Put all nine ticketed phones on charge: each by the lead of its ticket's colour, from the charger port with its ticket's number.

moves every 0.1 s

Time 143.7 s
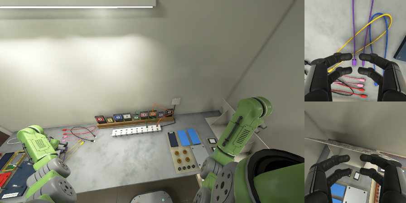C543 R635620334559577526541500409021t518481630i518518630m482518631r482482630e567628276 L339689317500600500406500465009t518513628i518488628m482488628r482512628e401622271

L504521498t500494497i500510496m500510496r500490496
L503520498t500502502i500497503m500497503r500503503
L502517498
L502515499
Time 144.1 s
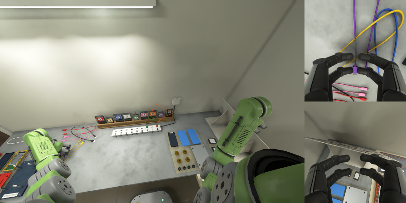C543 R635620334559577526541500409021t518481630i518518630m482518631r482482630e567628275 L340697317500600500406500465011t518514630i518487630m482487630r482513630e401623271

L501514499t500501501
L501511499
L501508499
L501506499
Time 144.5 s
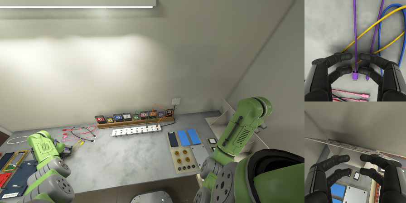C543 R635620334559577526541500409021t518481630i518518630m482518631r482482630e567628275 L340702317500600500406500465013t518515630i518486630m482486630r482514630e401623271

L500504500
Lm500499501
L501503499
Lm500498502
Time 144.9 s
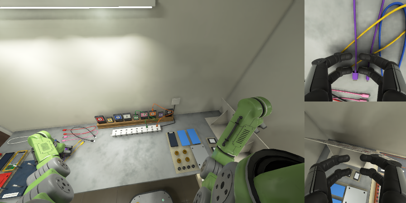C543 R635620334559577526541500409021t518481630i518518630m482518631r482482630e567628276 L339702317499600500406500465013t518515630i518486630m482487629r482514630e400622272

R499499499 Lt500497500i500503500m500501502r500498500
Lt500495500i500505500m500503502r500495500
Lt500495500
Lt500496500i500505500m500499501r500495500
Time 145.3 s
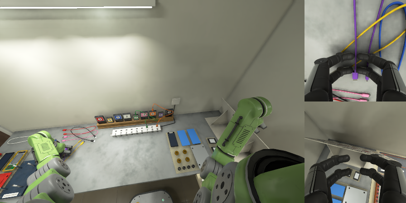C543 R635620334559577526541500409021t518481630i518518630m482518631r482482630e567628276 L339702317499600501406500465004t518510631i518490630m482488630r482510630e400622272

Lt500496500i500505500r500495500
Lt500496500i500505500r500495500
Lt500496500i500505500r500495500
Lt500500499i500506499r500495500
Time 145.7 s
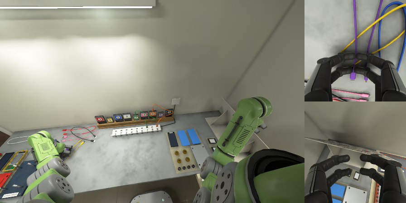C543 R635620334559577526541500409021t518481630i518518630m482518631r482482630e567628276 L339702317499600500406499465000t518508632i518493632m482487629r482505631e400622272

Li500504499m500499501r500495500
Lt500495497i500507496m500504499r500495497
hold
Li500506496m500504499r500496496
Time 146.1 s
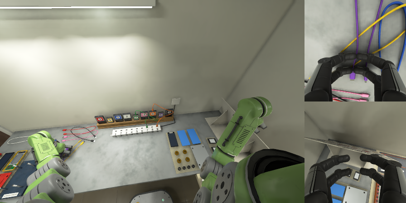C543 R635620334559577526541500409021t518481630i518518630m482518631r482482630e567628276 L339702317499600500406499465000t518509631i518495631m482487629r482503630e400622272

hold
hold
Lt500495497
L501502498i500507495m500505498r500495497
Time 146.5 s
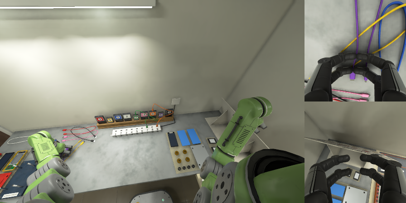C543 R635620334559577526541500409021t518481630i518518630m482518631r482482630e567628276 L339702317499600500406499465000t518508631i518495631m482487629r482503629e400622272

L501500498t500494497i500508495m500506498
L501495498t500493496i500509494m500507497r500494496
L501488498i500510494m500508497r500493496
L501481499t500493495i500511493m500508496r500492495
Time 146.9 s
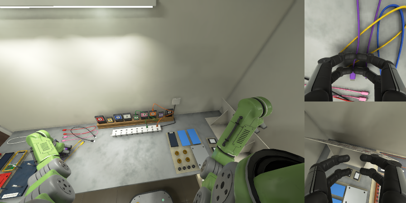C543 R635620334559577526541500409021t518481630i518518630m482518631r482482630e568628275 L340699317500600500406500465000t518508631i518495631m482487629r482503630e401623271

L503477500500500498500t500492495m500509496r500491494
L505471501501500495500i500512492m500510495r500490494
L508462503502500488500t500491494i500513491r500489493
L514454504504501481500i500514491m500511494r500489492
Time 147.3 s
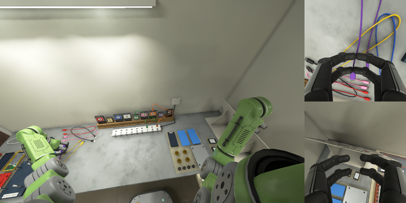C543 R635620334559577526541500409021t518481630i518518630m482518631r482482630e567628275 L342689318507600502407507465000t518508631i518495631m482488629r482503630e399621271

L524451504507503478500t500490493i500515490m500512493r500488491
L536456501509505480500m500513493r500487491
L549468496510507486500t500489493i500516489m500514492r500486490
L558479491509509493500
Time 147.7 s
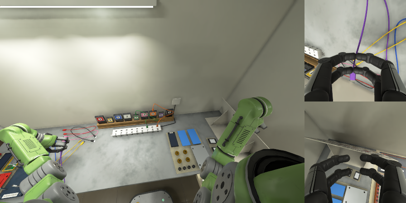C543 R635620334559577526541500409021t518481630i518518630m482518631r482482630e568628275 L359671318533594513410535475000t519507631i518495631m482488629r482503630e400620268

L564487487508511498500t500488492i500518488m500515491r500485489
L564489486506512502500i500518487m500516491r500484489
L564490486504513503500t500488491i500519486m500517490r500483488
L563491489502514503500t500487491i500520486r500483487
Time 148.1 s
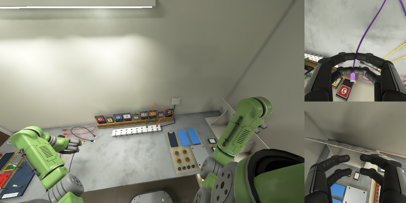C543 R635620334559577526541500409021t518481630i518518630m482518631r482482630e567628276 L384666314531594515406533493000t519507631i518495631m482488630r482503630e420626258

L563493494500515502500i500521485m500518488r500482486
L563494499499515501500t500486490i500521484m500519488r500481485
L563496505499515500500i500522483m500520487
L562497510499515498500t500485489i500523483r500480484
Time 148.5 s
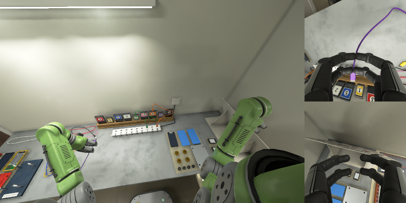C543 R635620334559577526541500409021t518481630i518518630m482518631r482482630e567628276 L409664314531595508405530512000t519506631i518495631m482488630r482503630e435624252

L562498514499515496500i500523482m500521486r500479483
L561498516499514496500t500484488i500524482r500478483
L561498516499512495500i500524481m500522485r500478482
L561498515498511495500t500483487i500525480m500523484r500477481
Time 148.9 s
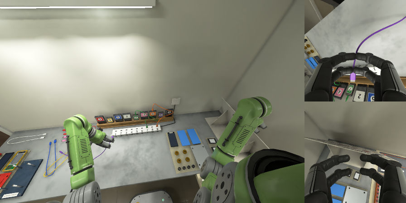C543 R635620334559577526541500409021t518481630i518518630m482518631r482482630e567628276 L434663321537593500411535529000t519506631i518495631m482488630r482503630e441623252

L562498513498510495500i500526479m500524483r500476480
L562498511499509495500t500482486
L563497511499508495500i500527478m500525482r500475479
L560498511499508496500t499482485i500527477r500475478
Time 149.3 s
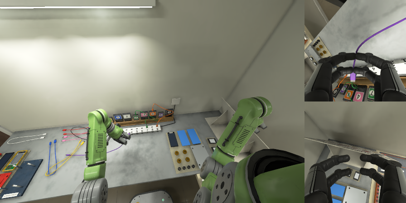C543 R635620334559577526541500409021t518481630i518518630m482518631r482482630e567628276 L460662326541591493417541539000t519506631i518495631m482488630r482503630e446625256

L551498511499506497500i500528476m500526480r500474477
L541498510499505497500t500481484i500529475m500527480
L529498508t500480483m500527479r500473475
L519499506500502498500i500530474m500528479
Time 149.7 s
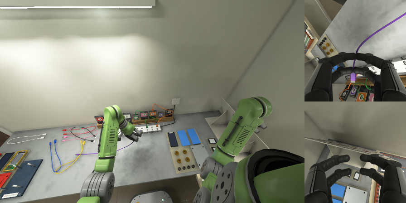C543 R634620334559577526541500409021t518481630i518518630m482518631r482482630e567628275 L475661330543590489421543543000t518506631i518495631m482488629r482503630e449627263

L509499502t500479482i500530473m500528478r500472474
Li500531472m500529477
Lr500471473
Lt500478481i500532471m500530476r500471472e499481497
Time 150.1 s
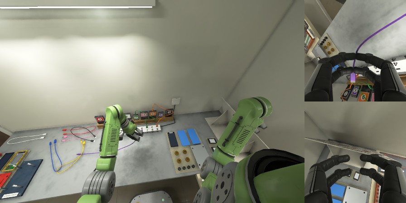C543 R635620334559577526541500409021t518481630i518518630m482518631r482482630e567628275 L477661331543589489421544544000t518506631i518495631m482488630r482503630e450628264

Lt500478480i500532470m500530475r500470471
Lt500477480i500532469m500531474r500470470
L498500500i500532469m500531473r500470469
Lm500532473r500469469
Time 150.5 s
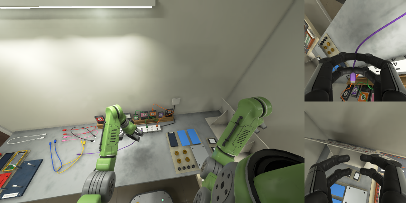C543 R635620334559577526541500409021t518481630i518518630m482518631r482482630e567628275 L477661331544589489421544544000t518505630i518496630m482488630r482503630e450628264

Lt501477480i500533468m500532472r500469468
Lt501477479i500533467m500533471r500468467
Li500534465r500468466
Lt500476478m500533470
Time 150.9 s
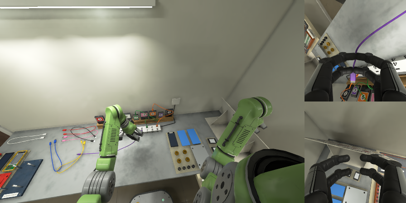C543 R635620334559577526541500409021t518481630i518518630m482518631r482482630e567628275 L477661331544589489421544544000t519506630i518495630m482488630r482503630e450628264

hold
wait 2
L493492497500499500500
L486485496500497500500
L482481495500489500500
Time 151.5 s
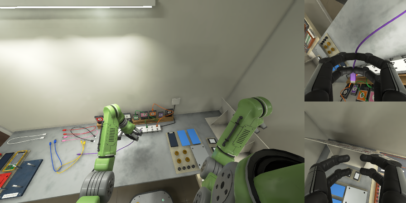C543 R635620334559577526541500409021t518481630i518518630m482518631r482482630e567628275 L474659330544589490421544542000t519505630i518495631m482488630r482503630e449625263

L481480495499479500500
L479477495499472499500
L478475496500470499500e495499482
L477473497500469498500e496498484
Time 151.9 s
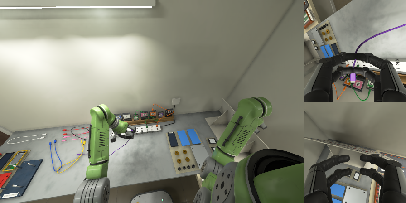C543 R635620334559577526541500409021t518481630i518518630m482518631r482482630e567628275 L466650330545589505411545512000t519505630i518495631m482488630r482503630e447625256

L476472499500469498500e496499488
L474471501500469497500e496499491
L473468503501469497500e496498494
L470467503502469496500e495498496
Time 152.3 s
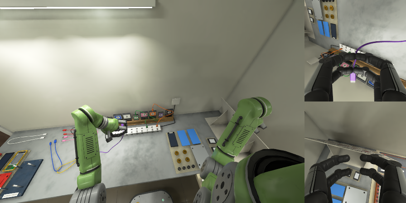C543 R635620334559577526541500409021t518481630i518518630m482518631r482482630e567628276 L455638331542587526417548473000t519505630i518495631m482488630r482503630e445625252

Re501500501 L468465503503469496500e494500500
L464462501504469496500
L462460499505470496500
L460459496507470495500e492493499
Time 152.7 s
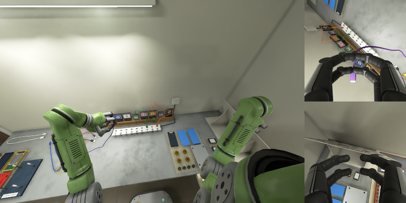C543 R635619334559577526541500409021t518481630i518518630m482518631r482482630e567628276 L441621332531583547439555443000t519505630i518495631m482488630r482503630e443623252

L458458494508470495500e491493499
Re500499500 L457458490509471496500e489496502
L457458486509473497500
L457458484509474497500e488492500
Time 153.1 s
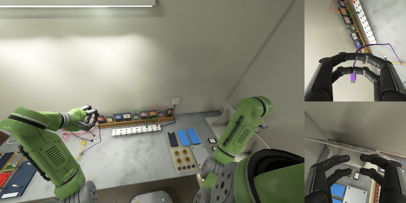C543 R635619334558577526541500409021t518481630i518518630m482518631r482482630e567627276 L423604329513574566469566432000t519505630i518495631m482488630r482503630e438621252

L458459483510475497500e488489498
L459459481510476498500e486489500
L460458481510477498500
L461456482510478497500
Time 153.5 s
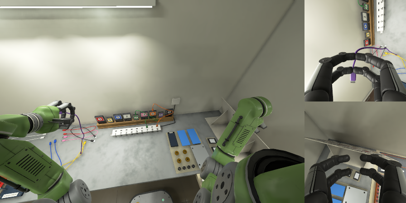C543 R635620334559577526541500409021t518481630i518518630m482518631r482482630e567628275 L405587323491564576495576435000t519505630i518495631m482488630r482503630e432617253

L461457484509480496500
L463465487508483496500
L467474490506486498500
L475482493504490500500
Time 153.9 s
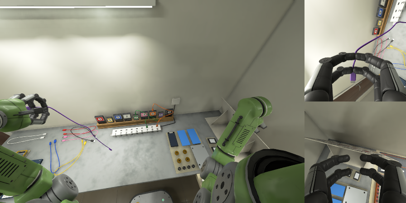C543 R635620334559577526541500409021t518481630i518518630m482518631r482482630e567628275 L390572317475557579514582445000t519505630i518495631m482488630r482503630e422611255

L483487495502494501500
L491493496501497501500
hold
hold
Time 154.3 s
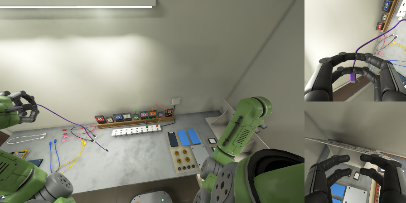C543 R635620334559577526541500409021t518481630i518518630m482518631r482482630e567628275 L385569316470555578516583447000t519505630i518495631m482488630r482503630e419609256

hold
hold
hold
L501500499
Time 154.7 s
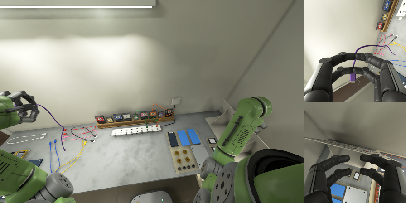C543 R635620334559577526541500409021t518481630i518518630m482518631r482482630e567628275 L385569316470555578516584448000t519505630i518495631m482488629r482503630e419609256

hold
hold
hold
hold
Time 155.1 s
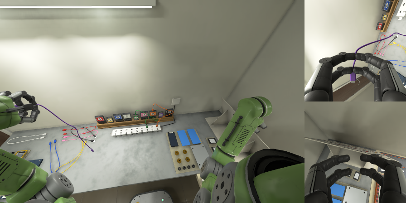C543 R635620334559577526541500409021t518481630i518518630m482518631r482482630e567628275 L385569316470555578516584448000t519505630i518495631m482488629r482503630e420609256

hold
hold
hold
hold
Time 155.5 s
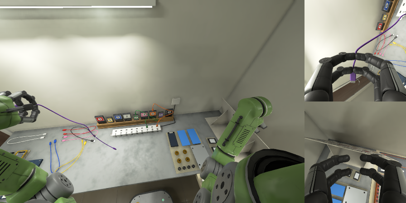C543 R635620334559577526541500409021t518481630i518518630m482518631r482482630e567628275 L385569316470555578516584447000t519505630i518495631m482488629r482503630e420609256

hold
hold
hold
hold
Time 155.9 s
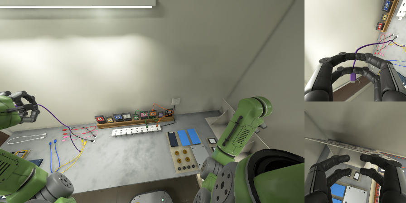C543 R635620334559577526541500409021t518481630i518518630m482518631r482482630e567628275 L385569316470555578516584447000t519505630i518495631m482488629r482503630e420609256

hold
hold
hold
hold
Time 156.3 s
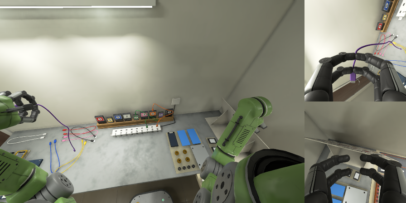C543 R635620334559577526541500409021t518481630i518518630m482518631r482482630e567628275 L385569316470555578516584447000t519505630i518495631m482488629r482503630e420609256

hold
hold
hold
hold
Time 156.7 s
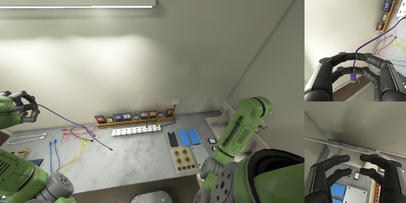C543 R635620334559577526541500409021t518481630i518518630m482518631r482482630e567628275 L385569316470555578516584447000t519505630i518495631m482488629r482503630e420609256

hold
hold
hold
hold
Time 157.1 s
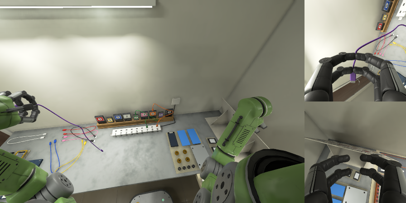C543 R635620334559577526541500409021t518481630i518518630m482518631r482482630e567628275 L385569316470555578516584447000t519505630i518495631m482488629r482503630e420609256

hold
hold
hold
hold
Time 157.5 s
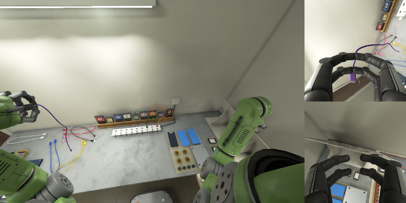C543 R635620334559577526541500409021t518481630i518518630m482518631r482482630e567628275 L385569316470555578516584447000t519505630i518495631m482488629r482503630e420609256

hold
hold
hold
hold
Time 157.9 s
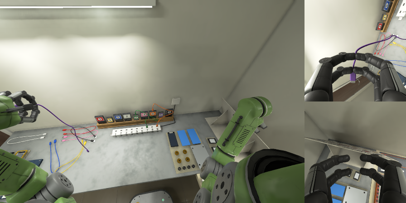C543 R635620334559577526541500409021t518481630i518518630m482518631r482482630e567628275 L385569316470555578516584447000t519505630i518495631m482488629r482503630e420609256

hold
hold
hold
hold
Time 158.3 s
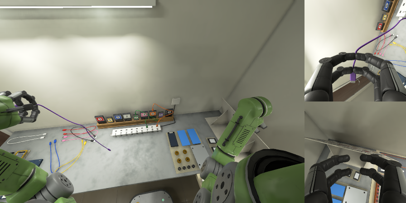C543 R635620334559577526541500409021t518481630i518518630m482518631r482482630e567628275 L385569316470555578516584447000t519505630i518495631m482488629r482503630e420609256

hold
hold
hold
hold
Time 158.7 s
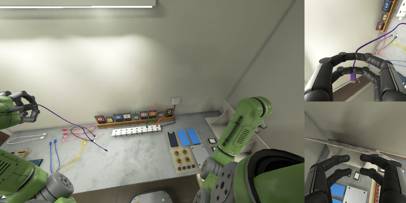C543 R635620334559577526541500409021t518481630i518518630m482518631r482482630e567628275 L385569316470555578516584447000t519505630i518495631m482488629r482503630e420609256

hold
hold
hold
hold
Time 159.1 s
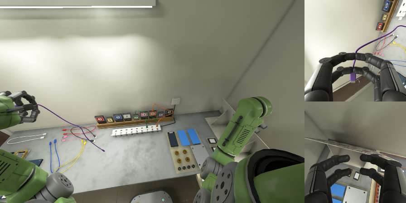C543 R635620334559577526541500409021t518481630i518518630m482518631r482482630e567628275 L385569316470555578516584448000t519505630i518495631m482488629r482503630e420609256

hold
hold
hold
hold
